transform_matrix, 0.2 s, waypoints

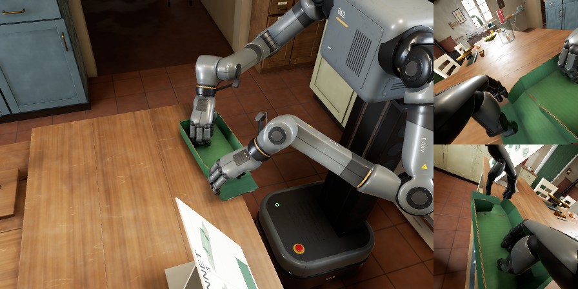R 506 -56 19, -10 1 -100, 55 83 -4, 23, tips 17 27 124, 25 67 125, 6 67 124, -14 67 121. L 504 144 42, 3 -18 -98, -100 -9 -1, 55, tips 17 -13 124, 27 -83 125, 6 -85 125, -16 -89 122. Base. Camera 733 748 799, -22 -68 -70, -96 28 3
right matrix: -0.828 0.553 -0.095 0.506 0.555 0.832 0.010 -0.056 0.085 -0.044 -0.995 0.019; gripper: 0.023; thumb: 0.017 0.027 0.124; index: 0.025 0.067 0.125; middle: 0.006 0.067 0.124; ring: -0.014 0.067 0.121
left matrix: 0.089 -0.996 0.031 0.504 -0.979 -0.093 -0.183 0.144 0.185 -0.014 -0.983 0.042; gripper: 0.055; thumb: 0.017 -0.013 0.124; index: 0.027 -0.083 0.125; middle: 0.006 -0.085 0.125; ring: -0.016 -0.089 0.122
base: 0.000 0.000 0.000

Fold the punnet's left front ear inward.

right matrix: -0.826 0.552 -0.113 0.507 0.555 0.832 0.005 -0.057 0.097 -0.059 -0.994 0.010; gripper: 0.033; index: 0.025 0.066 0.125; middle: 0.006 0.087 0.131; ring: -0.015 0.067 0.121
left matrix: 0.090 -0.996 0.028 0.507 -0.979 -0.093 -0.183 0.144 0.185 -0.011 -0.983 0.040; gripper: 0.061; thumb: 0.017 -0.008 0.124; index: 0.027 -0.087 0.124; ring: -0.016 -0.086 0.121
